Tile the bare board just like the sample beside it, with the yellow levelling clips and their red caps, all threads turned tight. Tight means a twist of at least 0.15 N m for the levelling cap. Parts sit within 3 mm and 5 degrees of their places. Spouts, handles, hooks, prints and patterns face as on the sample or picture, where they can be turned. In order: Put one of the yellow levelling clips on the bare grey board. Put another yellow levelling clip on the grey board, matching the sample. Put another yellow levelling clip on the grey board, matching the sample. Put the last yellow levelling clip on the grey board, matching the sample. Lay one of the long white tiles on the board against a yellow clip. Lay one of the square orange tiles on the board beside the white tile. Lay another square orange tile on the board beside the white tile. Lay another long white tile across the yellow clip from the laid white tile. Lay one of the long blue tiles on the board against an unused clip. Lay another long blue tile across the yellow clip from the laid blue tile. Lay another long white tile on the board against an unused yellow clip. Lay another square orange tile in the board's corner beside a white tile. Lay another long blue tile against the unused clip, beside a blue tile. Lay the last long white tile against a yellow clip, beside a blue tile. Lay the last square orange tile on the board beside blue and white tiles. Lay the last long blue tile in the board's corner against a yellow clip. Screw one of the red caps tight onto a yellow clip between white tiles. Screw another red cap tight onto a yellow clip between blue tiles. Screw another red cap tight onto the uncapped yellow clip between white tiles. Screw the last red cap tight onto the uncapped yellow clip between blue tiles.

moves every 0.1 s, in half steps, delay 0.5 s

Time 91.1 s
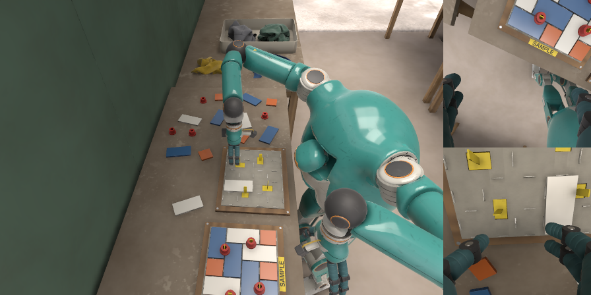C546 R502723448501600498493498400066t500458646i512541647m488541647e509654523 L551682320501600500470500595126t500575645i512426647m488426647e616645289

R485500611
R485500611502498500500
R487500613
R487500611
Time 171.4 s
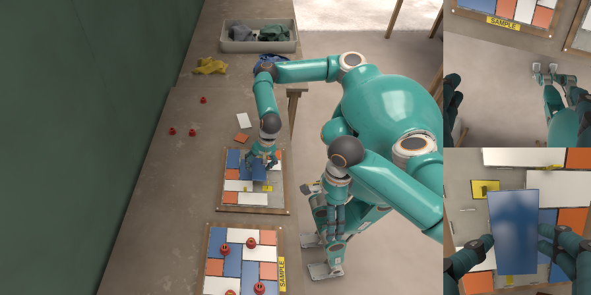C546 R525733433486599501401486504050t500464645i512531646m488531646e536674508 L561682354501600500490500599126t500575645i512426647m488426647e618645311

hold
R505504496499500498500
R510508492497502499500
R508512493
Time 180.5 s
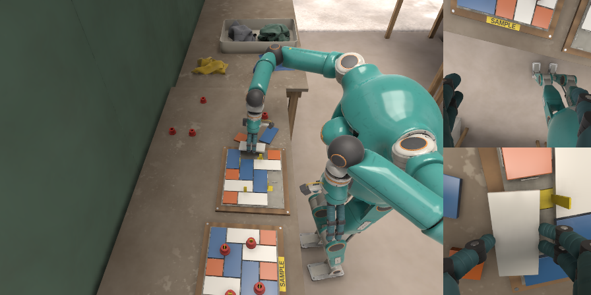C546 R522739471497599487485487402050t500465645i512533646m488533646e549675549 L561682354501600500490500599126t500575645i512426647m488426647e618645311

R505508490
R503512490
R501514496
R500512500
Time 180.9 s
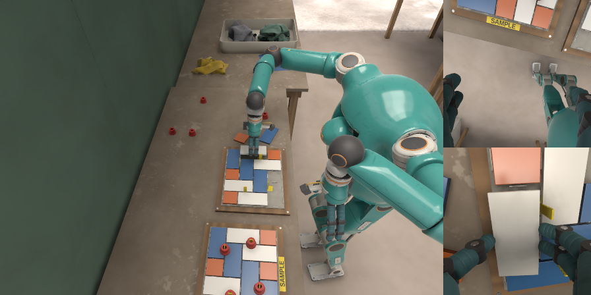C546 R522739468499599486492486401050t500465645i512533646m488533646e547675547 L561682354501600500490500599126t500575645i512426647m488426647e618645311

R500510500
R500506500
hold
R501500502
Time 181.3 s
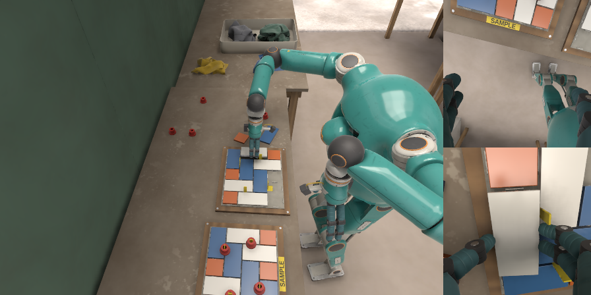C546 R523741466499599486492486401050t500465645i512533646m488533646e547677545 L561682354501600500490500599126t500575645i512426647m488426647e618645311

hold
hold
Rt500505500i500497500m500497500
Rt500499500i500499500m500499500
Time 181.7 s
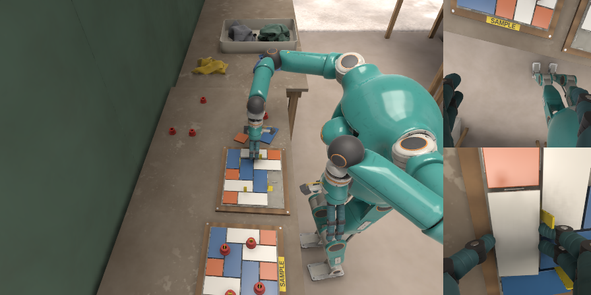C546 R523743466499599486492486401050t500465645i512533646m488533646e547678545 L561682354501600500490500599126t500575645i512426647m488426647e618645311

Rt500498500i500501500m500501500
R500498500t500497500i500503500m500503500
R500494500t500496500i500504500m500504500
R499488503t500494500i500507500m500507500
R495478510502504499500
R491470522504512499500
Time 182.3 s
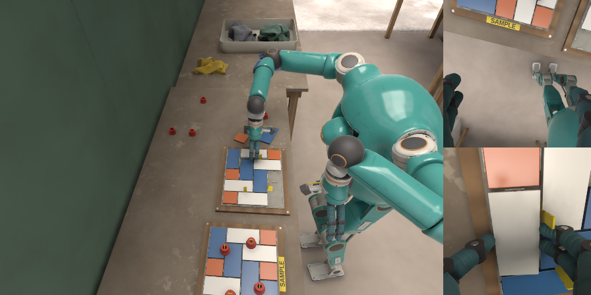C546 R523743466499599486492486401052t500464645i512534647m488534647e547678545 L561682354501600500490500599126t500575645i512426647m488426647e618645311

R480476547506520500500
R471486567508526499500
R467494581508530497500
R467500581508530497500
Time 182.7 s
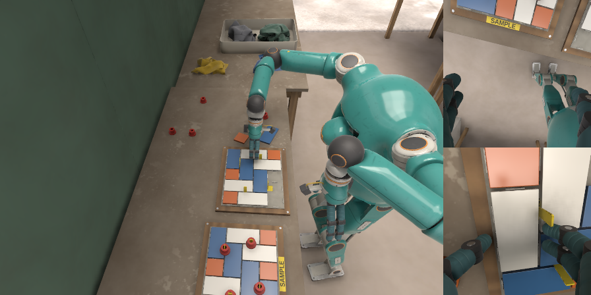C546 R523741467499599486491486401062t500460645i512539647m488539647e547677546 L561682354501600500490500599126t500575645i512426647m488426647e618645311

R469508576509528497500
R472516567509526497500
R479524550508522497500
R487528530506516498500
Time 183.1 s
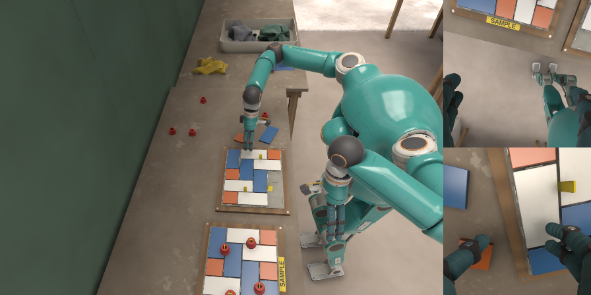C546 R518737478498600491475491404066t500458645i512541647m488541647e549673550 L561682354501600500490500599126t500575645i512426647m488426647e618645311

R496518512
R499506503501502502500
hold
R500500500500500500500
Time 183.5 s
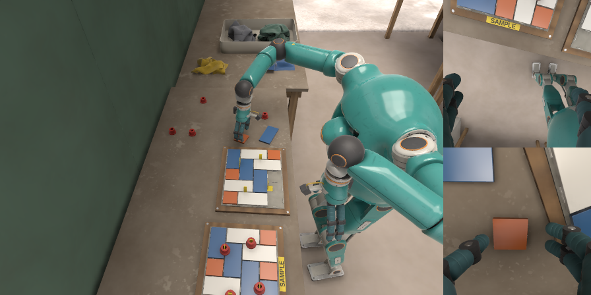C546 R511739494499600498456498410066t500458645i512541647m488541647e554672556 L561682354501600500490500599126t500575645i512426647m488426647e618645311

hold
R499502498t500501500
R499510498497500499500t500504500i500497500m500497500
R500520500497500497500t500502500i500498500m500498500e499504498
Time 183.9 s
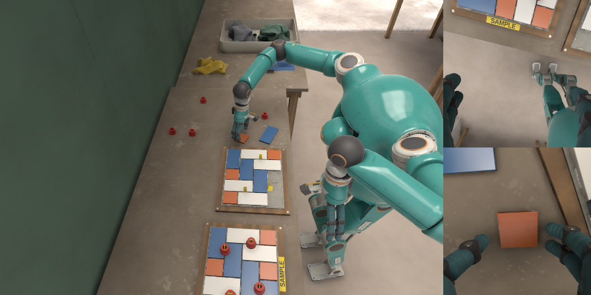C546 R510743497499600499451499413066t500458645i512541647m488541647e554673557 L561682354501600500490500599126t500575645i512426647m488426647e618645311

R498524501497500497500t500503500i500497500m500497500
R497524499t500499500i500499500m500499500
R500520500
R500512500
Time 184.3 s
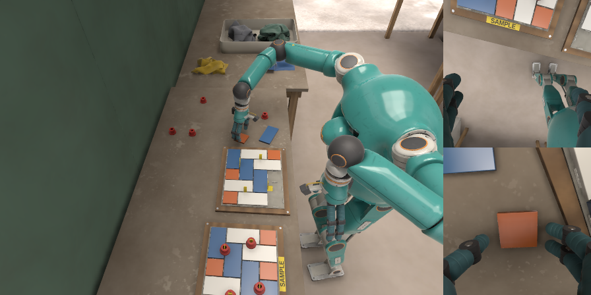C546 R510743496499600499451499413066t500458645i512541647m488541647e554674557 L561682354501600500490500599126t500575645i512426647m488426647e618645311

R500506500
Rm500501500
hold
hold
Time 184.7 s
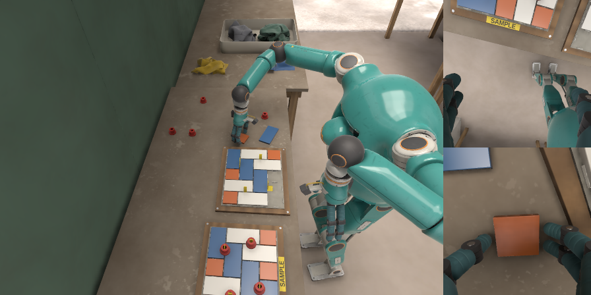C546 R510748496501600497451498413062t500460645i512539647m488539647e554675556 L561682354501600500490500599126t500575645i512426647m488426647e618645311

Rt500505500i500495500m500495500
hold
Ri500495500
Rt500505500i500495500m500495500
Rt500505500i500495500m500495500
Rt500505500i500495500
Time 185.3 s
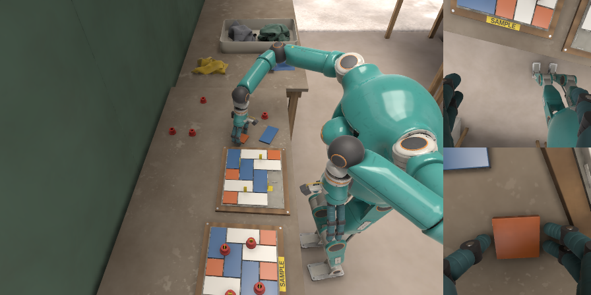C546 R510749496501600497451498413062t500460645i512539647m488539646e554676556 L561682354501600500490500599126t500575645i512426647m488426647e618645311

Rt500500501i500499500m500495500
Rt500501500i500499500m500499500
Rt500505499i500496499m500498500
Rt500509498i500494499m500496499
Rt500510498i500493499m500494499
Ri500493499m500493499
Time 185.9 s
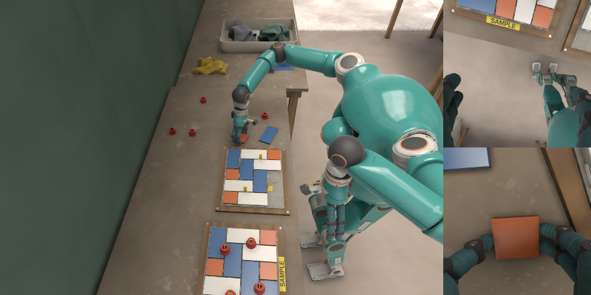C546 R510748496501600497451498413052t500464646i512533647m488533646e554676556 L561682354501600500490500599126t500575645i512426647m488426647e618645311

hold
Rt500509499
hold
R502496499
R502480499501498497500
R504458492502494499500
R510442480502492499500
R520440459504488499500
R531448436504486499500
R539460419504486501500
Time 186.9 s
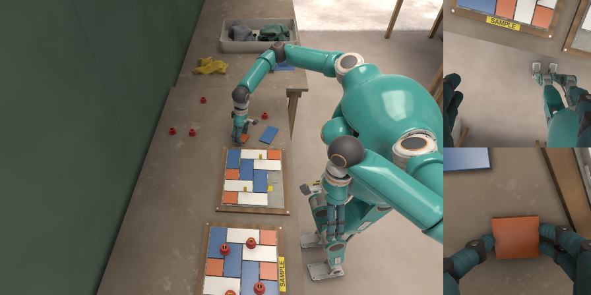C546 R510748496502600498451499413050t500465645i512532646m488533646e554676556 L561682354501600500490500599126t500575645i512426647m488426647e618645311

R545472410506484500500e462488439
R546484406506484500500e459492430
R546492406506484498500e460500423
R547498405504484499500e465506419
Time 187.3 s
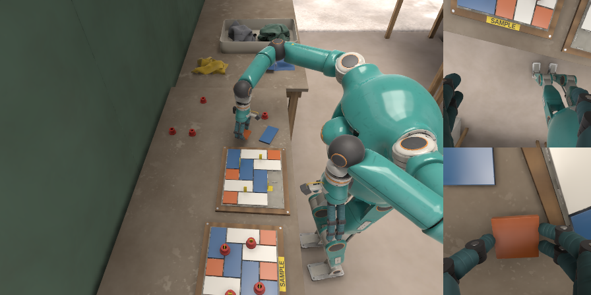C546 R513736490502600500458501409050t500465645i512532646m488533646e552671554 L561682354501600500490500599126t500575645i512426647m488426647e618645311

R546500406504484501500e472504412
R546506408504484501500
R546510408504484501500
R544516413504486501500
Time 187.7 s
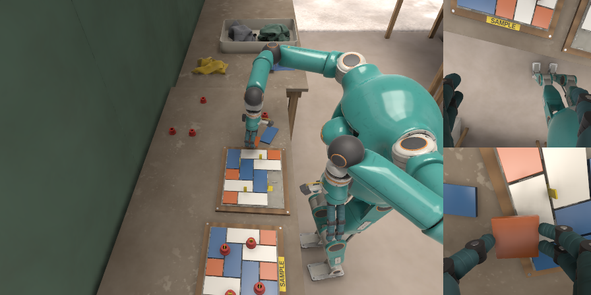C546 R523731471501600504469505405050t500465645i512532646m488533646e544669542 L561682354501600500490500599126t500575645i512426647m488426647e618645311

R539522423504488501500
R530530441503488501500
R518534462501490502500
R510530480500494500500
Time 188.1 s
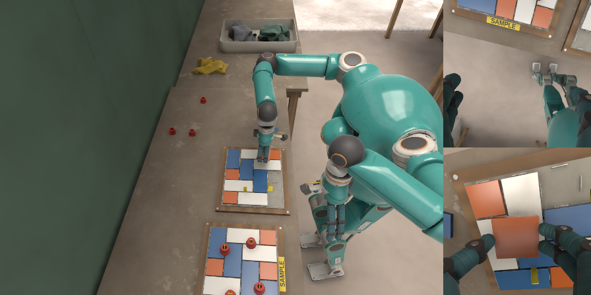C546 R533731450501600508480508402050t500465645i512532646m488533646e538670523 L561682354501600500490500599126t500575645i512426647m488426647e618645311

hold
hold
hold
hold
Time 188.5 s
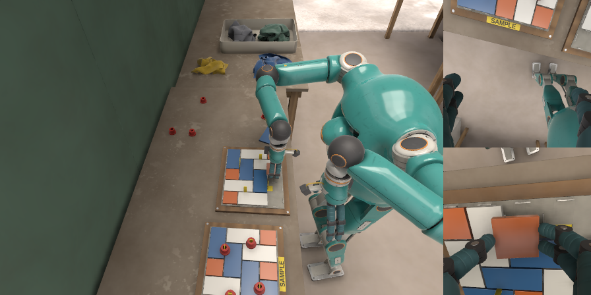C546 R541737435499599511490511401050t500465645i512532646m488533646e536674505 L561682354501600500490500599126t500575645i512426647m488426647e618645311

R501504502
R501510504
R501512504499500498500
R501514502
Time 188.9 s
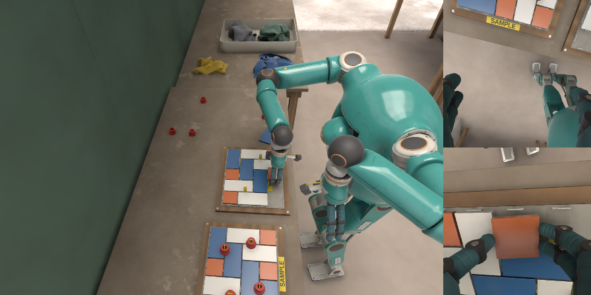C546 R542740434499599511491511401050t500465645i512532646m488533646e536676502 L561682354501600500490500599126t500575645i512426647m488426647e618645311

R498512501
R500510500
hold
R499502498
R499502498
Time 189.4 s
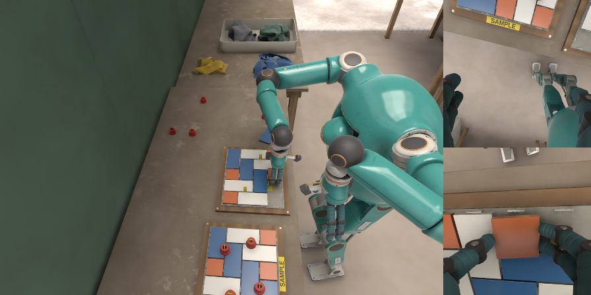C546 R542741434499599511491511401050t500465645i512532646m488533646e536677502 L561682354501600500490500599126t500575645i512426647m488426647e618645311

hold
hold
R500500500t500505500i500496500m500497500
R500498500t500501500i500500501m500500501
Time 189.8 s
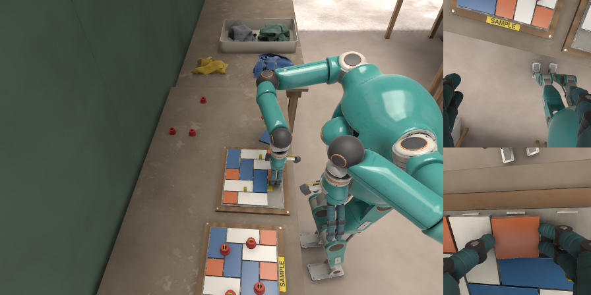C546 R542743434500599511491511401050t500465645i512532646m488533646e537678503 L561682354501600500490500599126t500575645i512426647m488426647e618645311

Rt500499500i500502500m500502500
R500498500t500497500i500503500m500503500
R500494500t500496499i500504499m500504499
R501488502500498500500t500494500i500507500m500506500
R501476515498490501500m500506500
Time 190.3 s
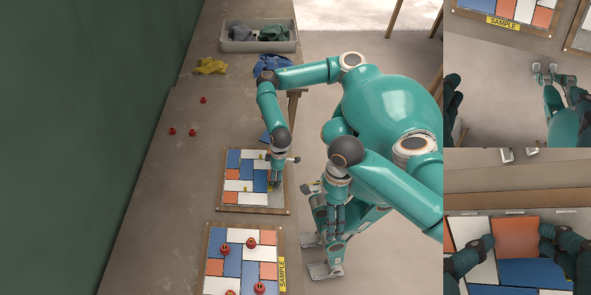C546 R542743434500599511491511401050t500465646i512532646m488533646e537678502 L561682354501600500490500599126t500575645i512426647m488426647e618645311

R500468532498482501500
R501472552497474499500i500502500
R503484569497466499500e503480575
R504492579497462499500
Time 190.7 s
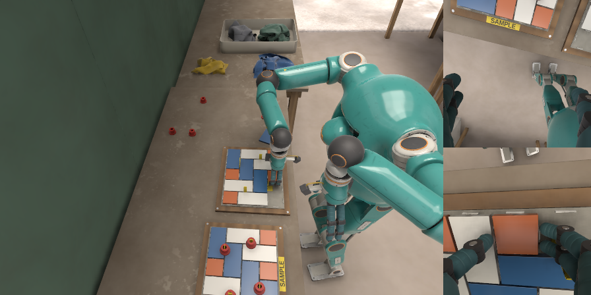C546 R542743434500599511491511401056t500462646i512535647m488536646e537678502 L561682354501600500490500599126t500575645i512426647m488426647e618645311

R502494580497462497500
R502498578497464497500
R504500577497464497500
R502498578499462496500
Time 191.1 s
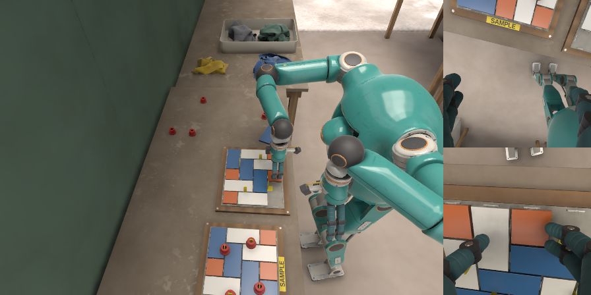C546 R542737441498600509504509400066t500458646i512541647m488541646e536674510 L561682354501600500490500599126t500575645i512426647m488426647e618645311

R502500580499462496500
R502502580497464497500
R502504580497464497500
R502504578499462496500
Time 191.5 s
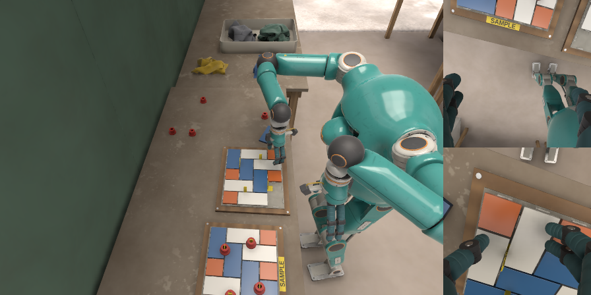C546 R543736458497600506532506405066t500458646i512541647m488541646e539672529 L561682354501600500490500599126t500575645i512426647m488426647e618645311

R502506578499462496500
R503512575499462496500
R502518573499464496500
R501526559499468498500
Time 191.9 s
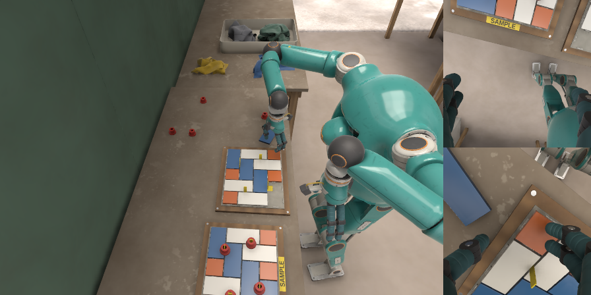C546 R543736475497600502557503418066t500458646i512541647m488541646e548669548 L561682354501600500490500599126t500575645i512426647m488426647e618645311

R501528540499476498500
R500520519499486498500
Re503494501
hold
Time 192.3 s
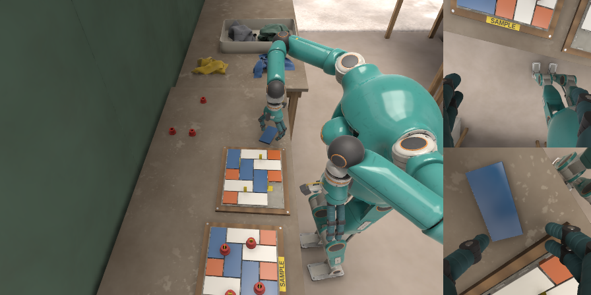C546 R543737492499600500578501437066t500458646i512541647m488541646e560666564 L561682354501600500490500599126t500575645i512426647m488426647e618645311

hold
R497510499t500501500i500499500m500499500
R496520499t500504500i500497500m500497500
R496526499t500501500i500499500m500499500
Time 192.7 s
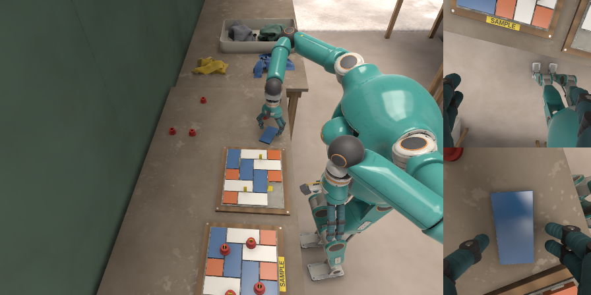C546 R544743501501600499588499452066t500458646i512541647m488541646e567666570 L561682354501600500490500599126t500575645i512426647m488426647e618645311

R497524499t500504500i500497500m500497500
R499518498t500499500i500499500m500499500
R500512500t500499500i500500499
Ri500501500m500501500
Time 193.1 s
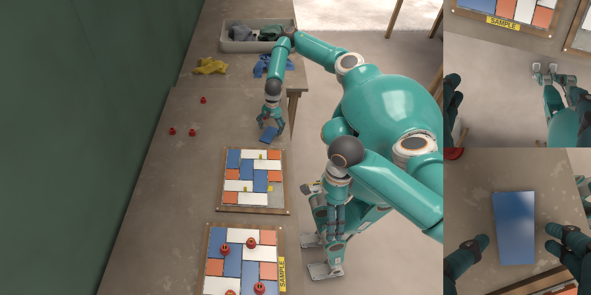C546 R543743501501600499588499452066t500458646i512541647m488541646e567665569 L561682354501600500490500599126t500575645i512426647m488426647e618645311

hold
hold
Rt500505500i500495500m500495500
hold
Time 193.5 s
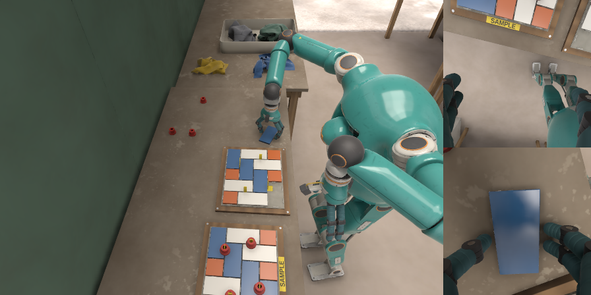C546 R543748500501600499588499452061t500461646i512539647m488539646e566668569 L561682354501600500490500599126t500575645i512426647m488426647e618645311

hold
Rt500505500i500495500m500495500
Rt500505500i500495500m500495500
Rt500505500i500495500
Rt500501500i500499500m500500501
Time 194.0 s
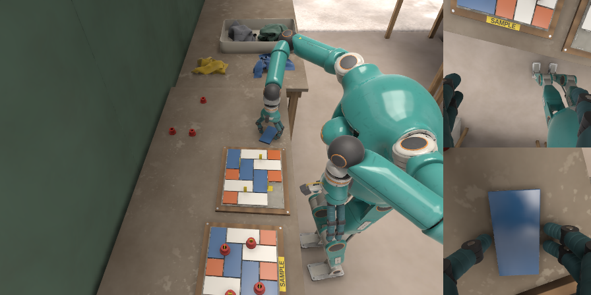C546 R543748500501600499588499452059t500461646i512538647m488538646e566669569 L561682354501600500490500599126t500575645i512426647m488426647e618645311

Rt500504499i500498500m500498500
Rt500508498i500496499m500496499
R500504500500500500500t500510498i500494499m500494499
Ri500493499m500493499
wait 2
R500486500500498500500
R501466496501496502500
R498444477501494504500
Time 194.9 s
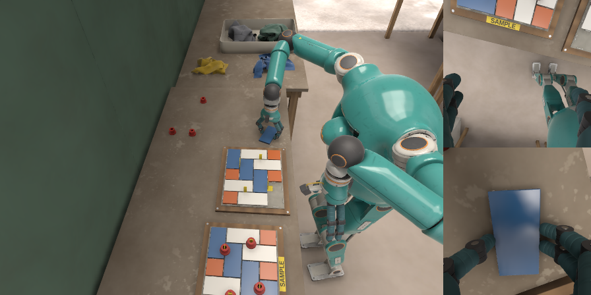C546 R543749500501600499588499452050t500466645i512533646m488533646e566669569 L561682354501600500490500599126t500575645i512426647m488426647e618645311

R499436456501492502500
R500442428501490502500
R501454406503488503500
R501470394504486505500e421502407
R499482388501486504500e426504397
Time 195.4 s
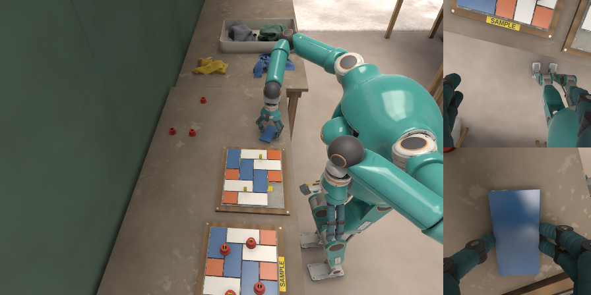C546 R543745500500600499589500454050t500466645i512533646m488533646e566667569 L561682354501600500490500599126t500575645i512426647m488426647e618645311

R499490388501486504500e435508391
R501496387501486504500e444510388
R501498387499486504500
R501500387499488504500
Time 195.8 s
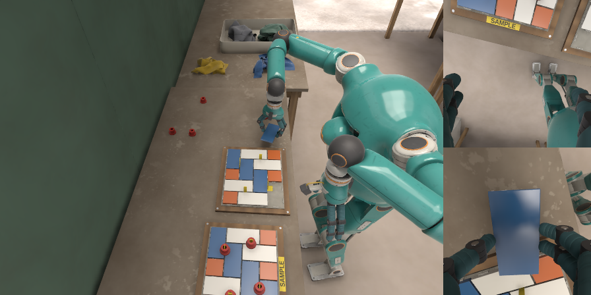C546 R543733486498600500592502460050t500466645i512533646m488533646e556665559 L561682354501600500490500599126t500575645i512426647m488426647e618645311

R501500387500488506500
R501500387500486506500
R500500390501486504500
R501504392501486504500
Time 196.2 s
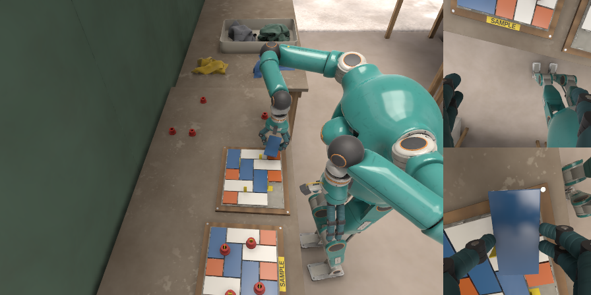C546 R543731462495600502595506470050t500466645i512533646m488533646e541666535 L561682354501600500490500599126t500575645i512426647m488426647e618645311

R501514400499488504500
R500526413498490505500
R500536445499492504500
R500542475499494503500
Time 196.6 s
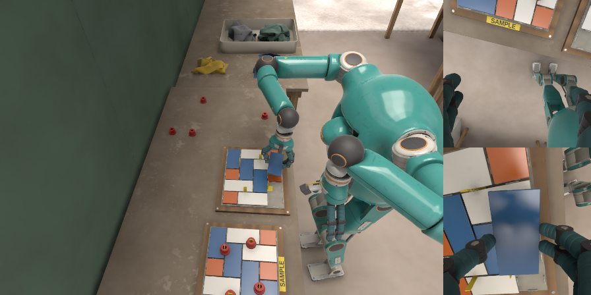C546 R543731437491600501598509480050t500466645i512533646m488533646e536668510 L561682354501600500490500599126t500575645i512426647m488426647e618645311

R499528492
Re499498498
hold
hold
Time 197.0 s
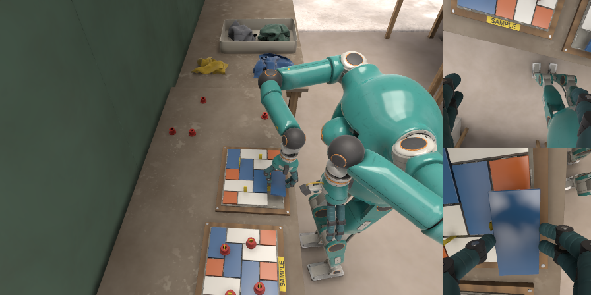C546 R543734415488599501599512489050t500466645i512533646m488533646e538670488 L561682354501600500490500599126t500575645i512426647m488426647e618645311

R494504506
R489508510499500498500
R490512508
R492512503
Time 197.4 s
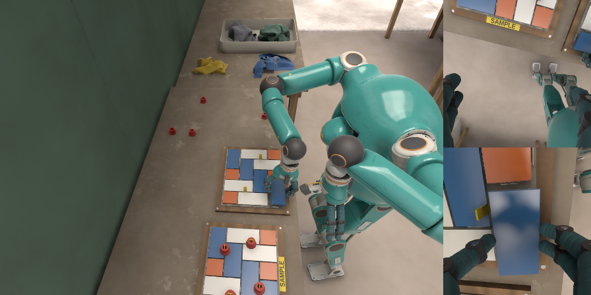C546 R543739412487599501599513491050t500466645i512533646m488533646e539673485 L561682354501600500490500599126t500575645i512426647m488426647e618645311

R498512501
R502510499
hold
R500502500
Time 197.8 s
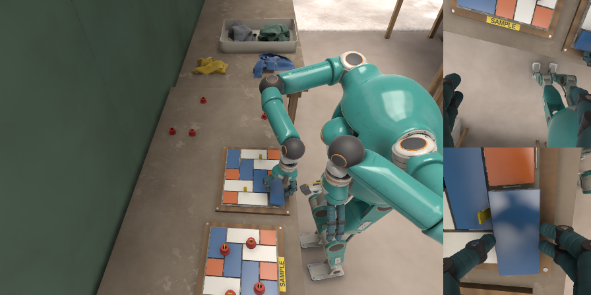C546 R542740413488599500599512491050t500466645i512533646m488533646e538673486 L561682354501600500490500599126t500575645i512426647m488426647e618645311

hold
hold
hold
Rt500504500i500496500m500496500
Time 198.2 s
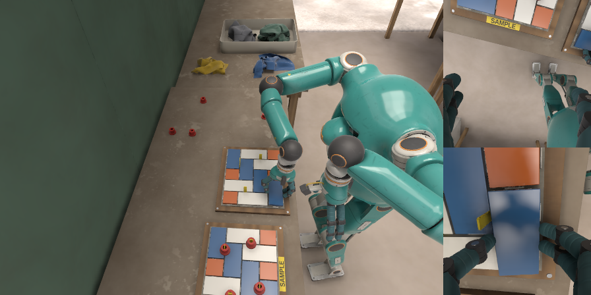C546 R541743413488599500599512491050t500466645i512533646m488533646e538675486 L561682354501600500490500599126t500575645i512426647m488426647e618645311

R500498500t500499500i500499500m500499500
Rt500499500i500502500m500502500
R500496500t500498500i500503500m500503500
R500494500t500496500i500505500m500505500
R500488500t500493500i500507500m500507500
R502470506
R501454516
R500456549499500498500
